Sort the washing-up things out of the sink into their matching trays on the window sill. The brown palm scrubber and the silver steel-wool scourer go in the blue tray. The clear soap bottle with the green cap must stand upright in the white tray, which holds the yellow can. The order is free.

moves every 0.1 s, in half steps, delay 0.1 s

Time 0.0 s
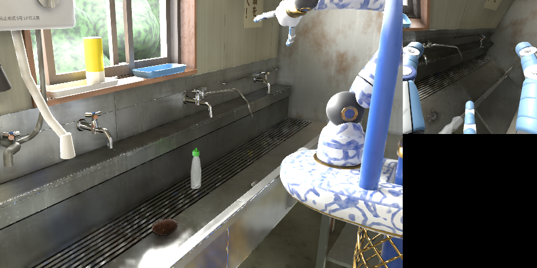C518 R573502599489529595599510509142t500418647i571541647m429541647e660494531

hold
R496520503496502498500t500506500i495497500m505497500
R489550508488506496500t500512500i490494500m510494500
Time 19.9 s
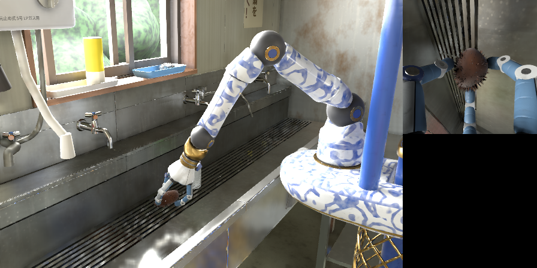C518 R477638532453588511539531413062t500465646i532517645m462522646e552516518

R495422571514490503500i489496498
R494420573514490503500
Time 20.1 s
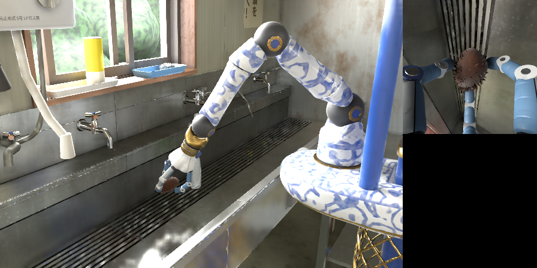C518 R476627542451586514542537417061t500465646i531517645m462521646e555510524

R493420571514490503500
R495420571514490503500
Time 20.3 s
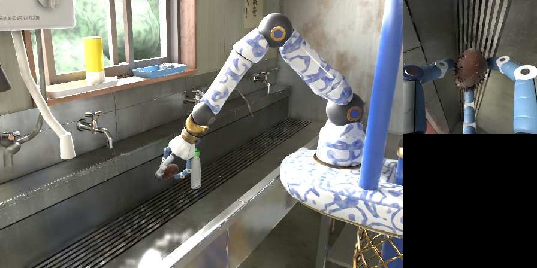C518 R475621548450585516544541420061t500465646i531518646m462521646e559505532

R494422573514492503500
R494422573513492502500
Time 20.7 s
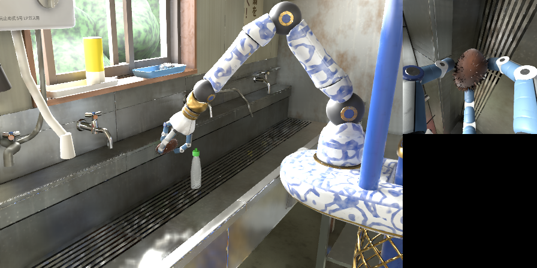C518 R474603564447582521549550428060t500465646i531518646m462521646e569498546

R493420571514492503500
R493422571513492502500
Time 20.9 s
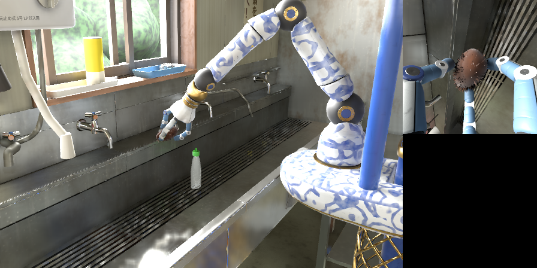C518 R473594572446580524550554433059t500465646i531517646m462521646e573496551

R494422573513492502500
R492420572513492502500
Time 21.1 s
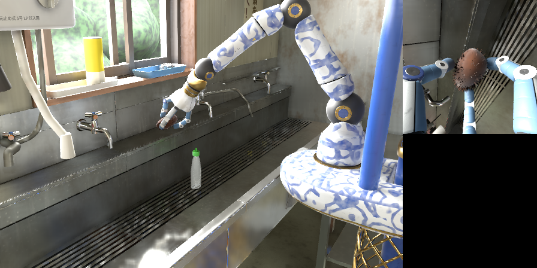C518 R473586581444579526552557437059t500465646i531517646m462521646e577494555

R493420571513494502500
R495420571513494505500
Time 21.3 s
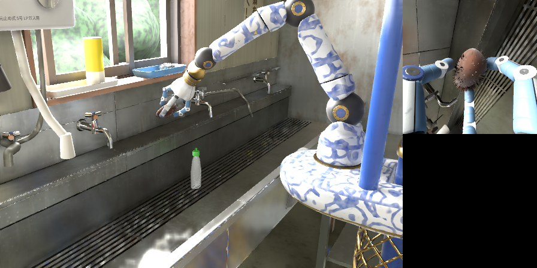C518 R472577589443577528553561441059t500465646i531517646m462521646e581494558

R495422571513494505500
R494422573513496502500
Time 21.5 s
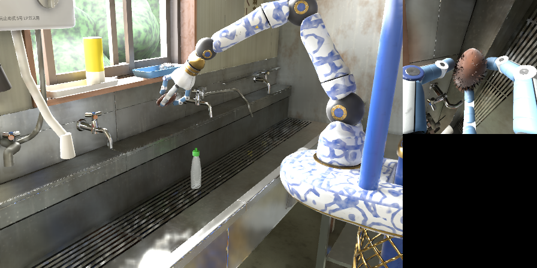C518 R472566599441575532554565446059t500465646i531516646m463521646e583493561

R494420573513496502500
R495420571513496502500i492496498
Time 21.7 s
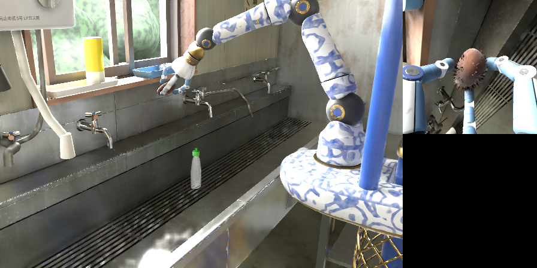C518 R471559605441573533554567449059t500466646i530516646m463520646e585493564

R495422571513498502500
R489424573513498502500
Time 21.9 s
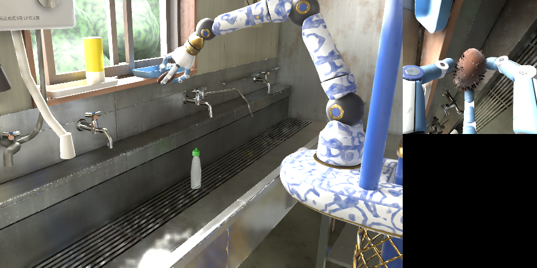C518 R471550613440572536554569453058t500466646i531516646m463520646e585494566

R482432579510496503500
R475442584510496503500e477536549
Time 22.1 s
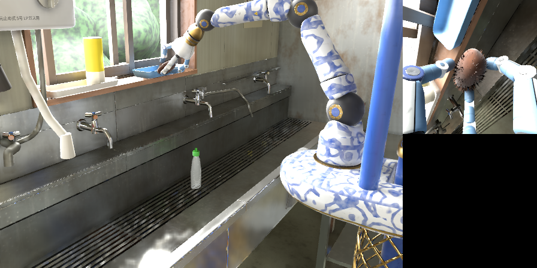C518 R469542621439570538555571456058t500466646i531516646m463520646e584497570

R466458588512498504500
R455474587510498503500m511493498
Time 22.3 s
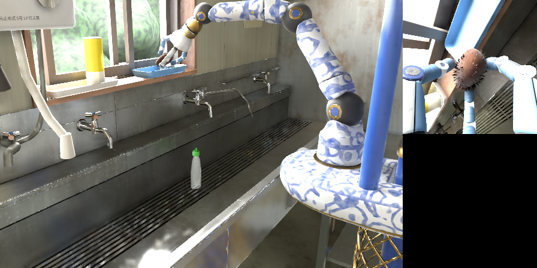C518 R466537631438568540555573460058t500466646i531516646m463520646e580502576

R452492572508498502500
R457504557508500502500
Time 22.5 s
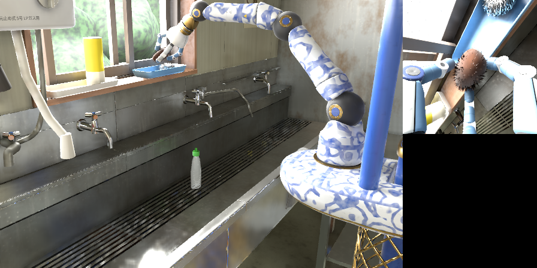C518 R460537642438567541555574462058t500466646i530516646m463520646e572510581

R475504530
hold
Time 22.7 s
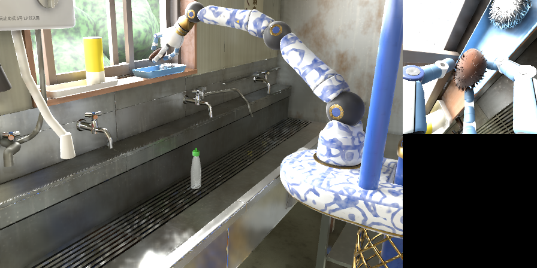C518 R458537644438566542555575463058t500466646i530516646m463520646e568515582

R500498500
hold
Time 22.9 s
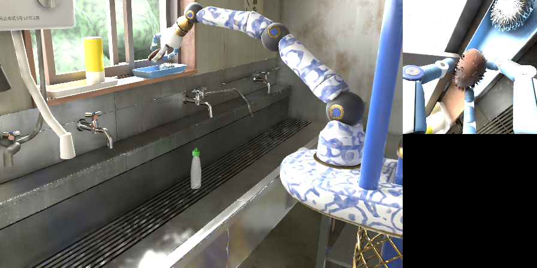C518 R458537644438566542555575463058t500466646i530516646m463520646e568515582

R497502501
R490510506
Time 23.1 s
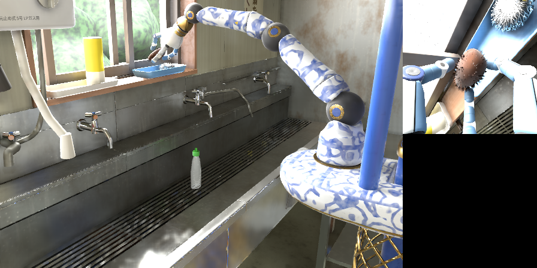C518 R458537644438566543554575463058t500466646i530516646m463520646e568515582

R479522510501500503500
R473536513
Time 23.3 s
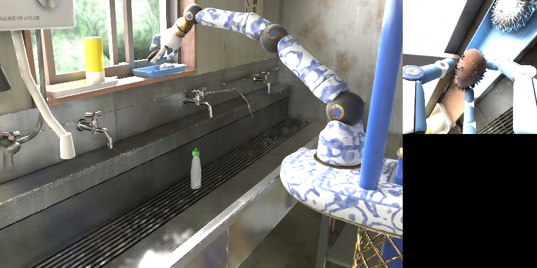C518 R456540645437565543554576463058t500466646i530516646m463520646e565518582

R473542513
R479534510
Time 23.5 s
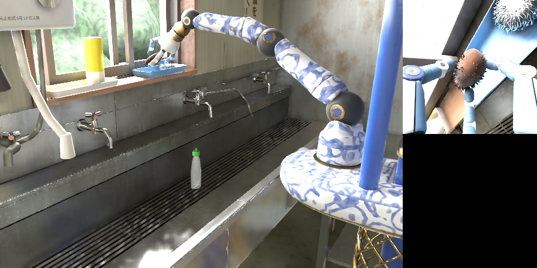C518 R453545647437565543554576463058t500466646i530516646m463520646e562522583

R487524507t500506498i494497498m508495498
R496510503t500502500i498499500m503498500
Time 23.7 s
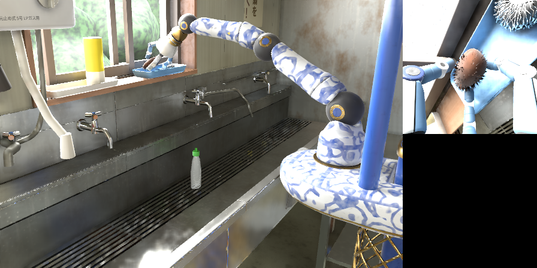C518 R451547648437565543554576463058t500466646i530516646m463520646e561524583

Rt500499500i501500500m499500500
R500498500t500498500i501501500m499501500
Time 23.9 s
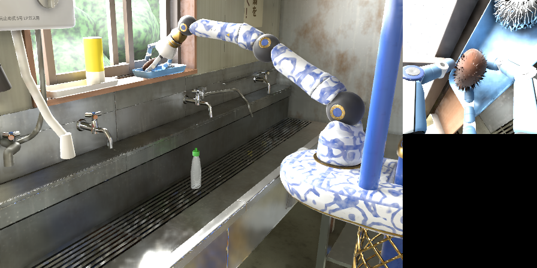C518 R451548648437565543554576463060t500465646i531517646m462521646e561524584

Rt500498500i502501500m499501500
Rt500498500i502501500m498501500
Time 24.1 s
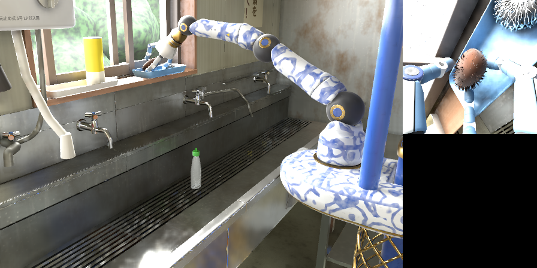C518 R451548648437565543554576463063t500464646i532518646m461522646e561525584

Rt500493500i506503500m496502500
Rt500493500i506504500
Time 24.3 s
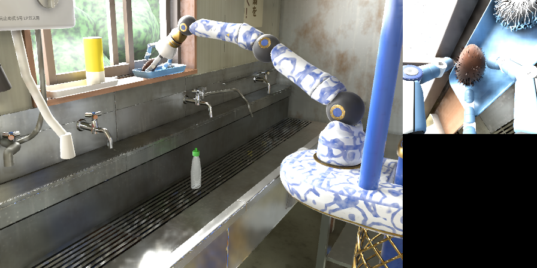C518 R451548648437565543553576463067t500461646i534519646m460522646e561525584

R500500500m499501500
Rm502500500
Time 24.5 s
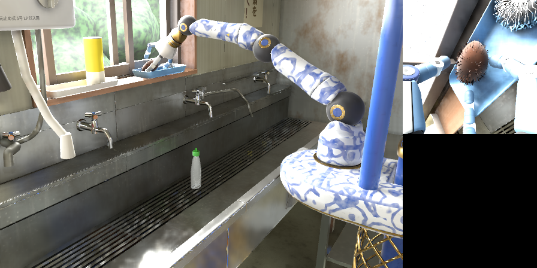C518 R451548648437565543553576463074t500457646i538521646m458523646e561525584

Rt500498500m503499500
Rt500499501
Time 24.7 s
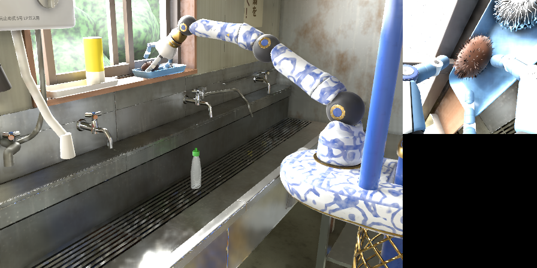C518 R451548648437565543553576463074t500456646i539522646m460523646e561525584

hold
hold
R513480493
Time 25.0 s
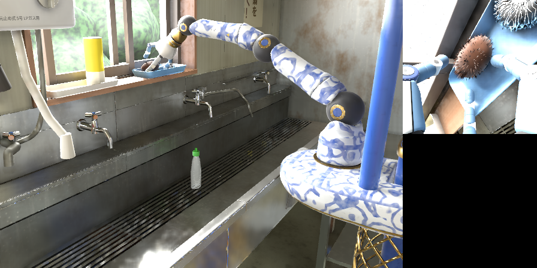C518 R451548648437565543553576463074t500455647i539522646m460522646e561525584

R527460482i500500501
R547456466505502494500
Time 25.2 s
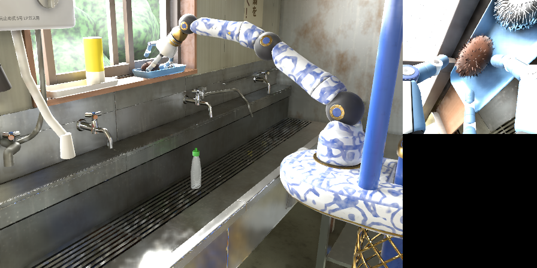C518 R454544646437565543553576464074t500455647i539522646m460522646e564520583

R558468453511504488500t500497499i502502500m498502500
R555506450515506479500t500497500i503502500
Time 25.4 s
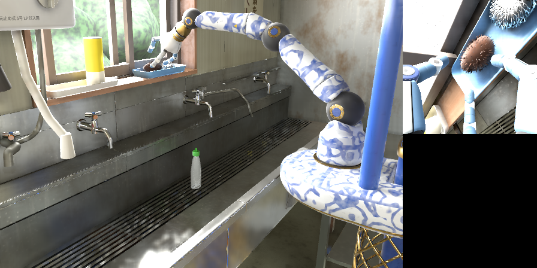C518 R460540641440565547556576466075t500455647i539522647m460523646e571510580

R548548450519508472500t500497500
R540570453523510469500
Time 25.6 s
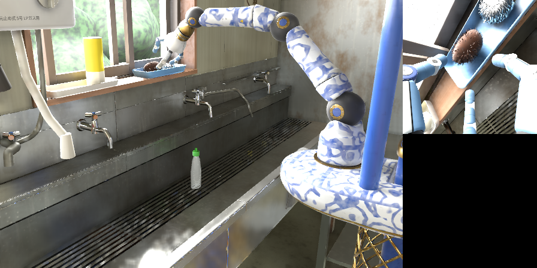C518 R465545636448567553563572470079t500452647i541524647m459524646e574504574

R540570453525510470500
R540570453523510469500
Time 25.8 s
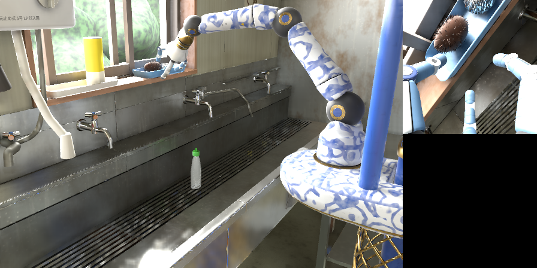C518 R470553631458567561569567474080t500452647i542524647m459524646e574501568

R538574452523510469500
R535578453523510469500
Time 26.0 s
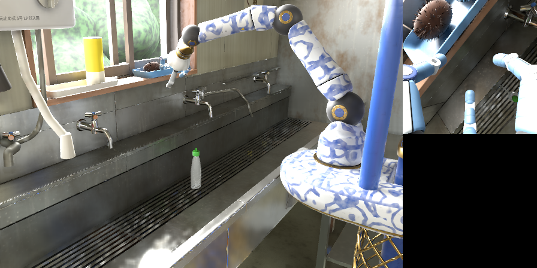C518 R474561626467566568576561477080t500452647i542524647m459524646e572501564

R532580456523510469500
R530584459521510468500
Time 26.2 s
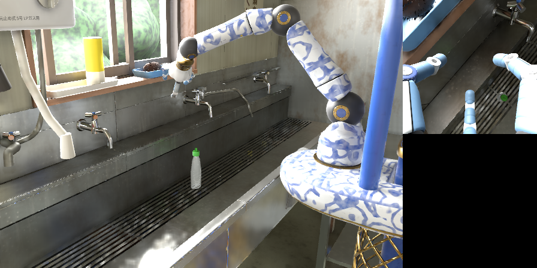C518 R478569621477563574582554479080t500452647i542524647m459524646e568502560

R529586461521510468500
R528590463521510468500e440546469
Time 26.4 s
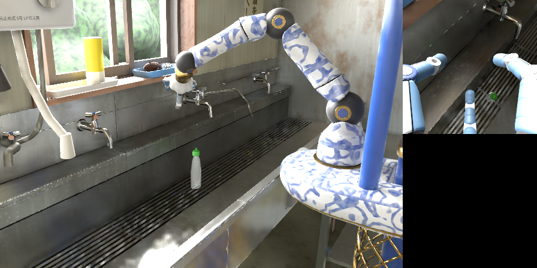C518 R482579617487559580587546480080t500452647i542524647m459524646e562506558

R525592464521512468500
R525594465521512468500
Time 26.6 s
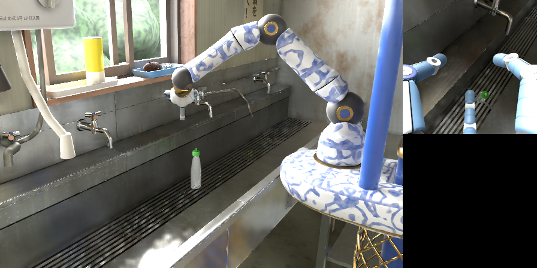C518 R485589613497553584591537480080t500452647i542524647m459524646e555512554

R523598469520512470500
R521600473520512470500
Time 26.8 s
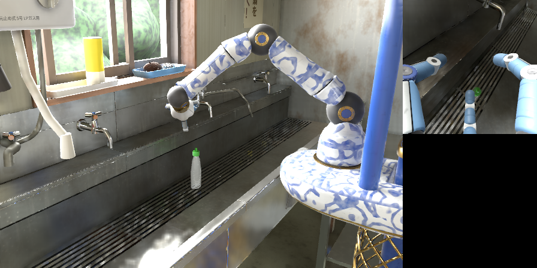C518 R488599610507547588594527478080t500452647i542524647m459524646e548520552

R519604472520512470500
R518604473520512470500
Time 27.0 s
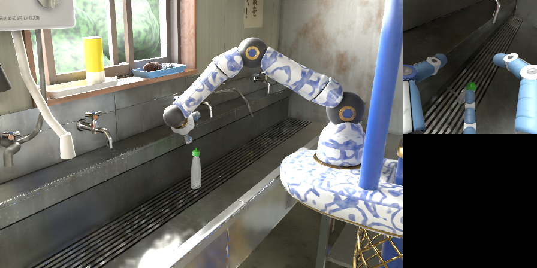C518 R491613606518536591595516475080t500452647i542524647m459524646e541532549

R517606475520512470500
R515608479520512470500
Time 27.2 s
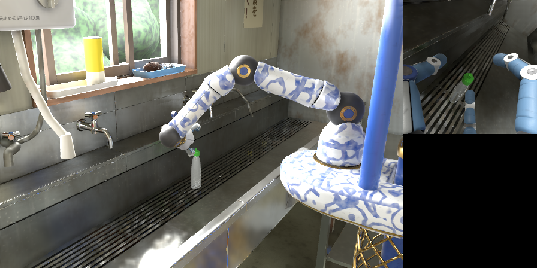C518 R492622604525529592596509472080t500452647i542524647m459524646e535546546

R513606480519510472500
R512594481517508475500
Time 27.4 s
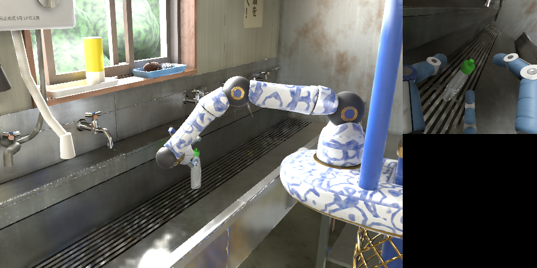C518 R494633602532520593595500468080t500452647i542524647m459524646e533564544

R512576486515508480500
R506544492507504490500
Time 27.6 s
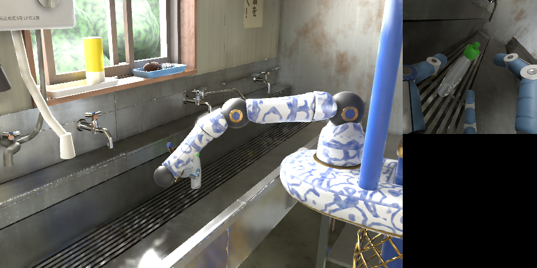C518 R496642600536512592593494464080t500452647i542524647m459524646e533579541

R503514499502500496500
hold
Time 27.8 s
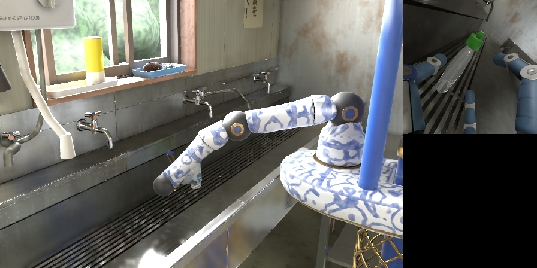C518 R496643600537510592593493464080t500452647i542524647m459524646e534583541

hold
R503514515
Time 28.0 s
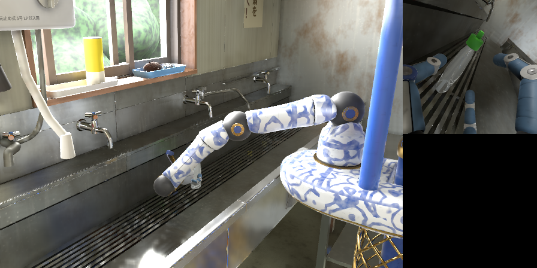C518 R496643600536510593593493464080t500452647i542524647m459524646e534582541

R510528532
R515534546
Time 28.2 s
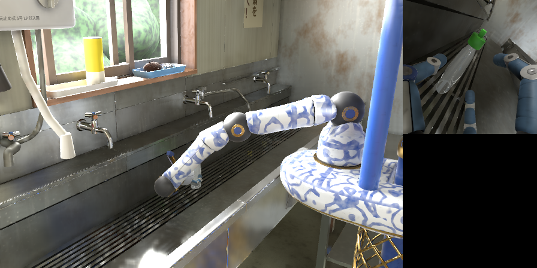C518 R497647603537510592593493464080t500452647i542524647m459524646e534585543

R516530547t500503500i498499500m502498500
R513522540499500502500t500505500i496497500m504497500
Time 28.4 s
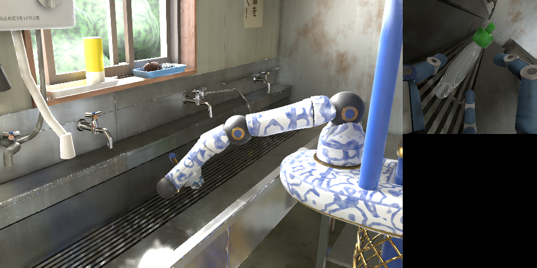C518 R499650609537510592593493464080t500452647i542524647m459524646e535588545

R511514531t500505500
R505506516500500500500t500504500i496497500m504498500
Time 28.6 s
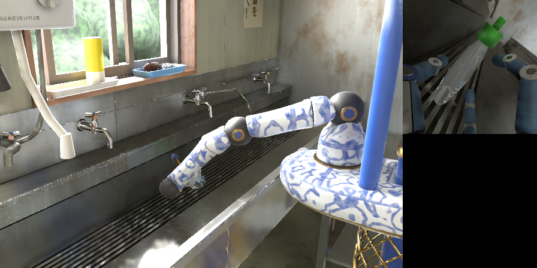C518 R500652612537511592593493464073t500456647i539522647m462522646e536589547

R502502505t500504499i495498499m505498499
Rt500501500i498499500m501499500
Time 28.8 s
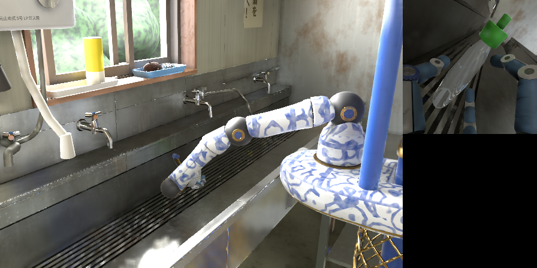C518 R501652613537510592593493464068t500458646i537521647m464521646e536589548

hold
Rt500502501i498499501m501499501
Rt500505500i496498500m504498500
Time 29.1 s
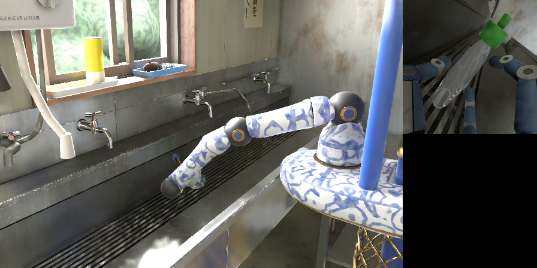C518 R501652613537511592593493464067t500459647i536520647m464520646e536589548

R497498501t500505500i495497500m504498500
R496500503t500506500i495497500m504498500
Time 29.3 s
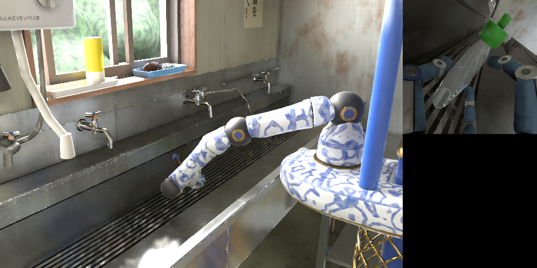C518 R500652613537511592593493464059t500463647i532518647m467519646e536589548

Rt500505500i495497500m504498500
R499500502t500505500i495497500m504498500
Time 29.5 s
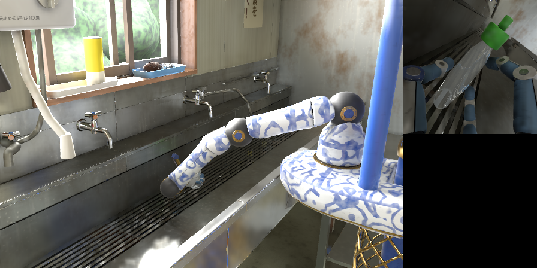C518 R500652613537511592593493464054t500466647i530517647m469518646e536590548

Rt500506500i495497500m504498500
R499500502t500503500i499500500m504498500
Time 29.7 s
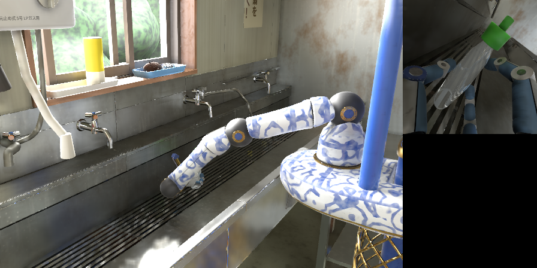C518 R500652613537511592593493464049t500468647i528516647m471517646e536590548

Ri498499499m500499500
Rt500506498i492494497m506496498
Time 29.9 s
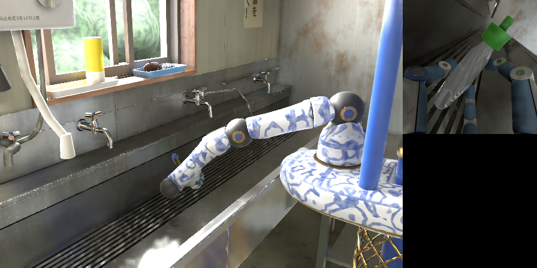C518 R500652613537511592593493464049t500468647i528517647m471517647e536590548

Rt500511496i486490494m512492495
Rt500515494i483489493m516490493
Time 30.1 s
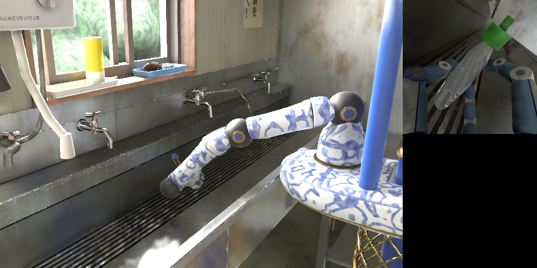C518 R500652613537511592593493464044t500469647i524515646m474516646e536590548

Ri488490495m513490495
Rt500516494m510490496
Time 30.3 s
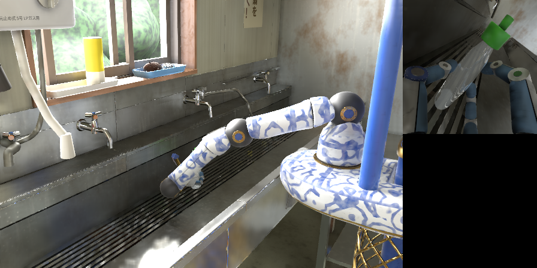C518 R500652613537511592593493464038t500470646i519515644m478516644e536590548

Rt500514495i494490496m508489496
R500498500i494489496
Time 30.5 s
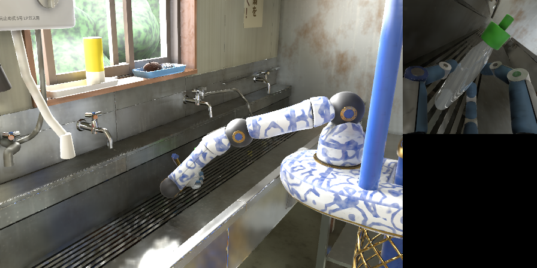C518 R500652613537511592593493464038t500470646i519514644m478516645e536590548

R500490500m507488496e499490497
R500476500t500515495i495489497e499478497
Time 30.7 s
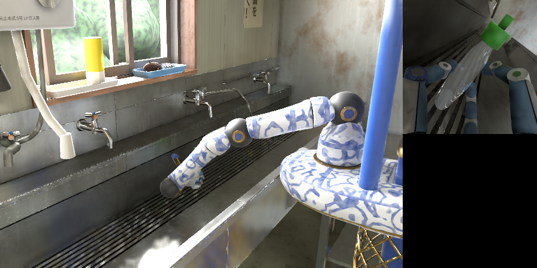C518 R500651613537511592593493464038t500470646i519514644m478515645e536590548

R500460500e500462500
R500450500i496489497m507488496e497446501
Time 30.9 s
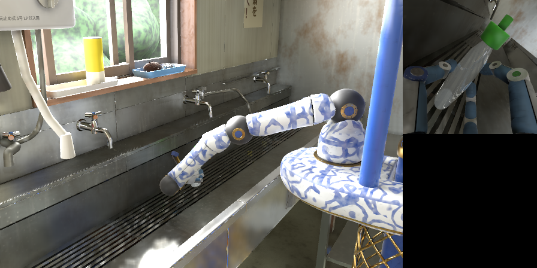C518 R500646613537511592593493464038t500469647i519514645m478515645e536585548

R500450500e496446500
R501460498i496489497m506488497e500458500
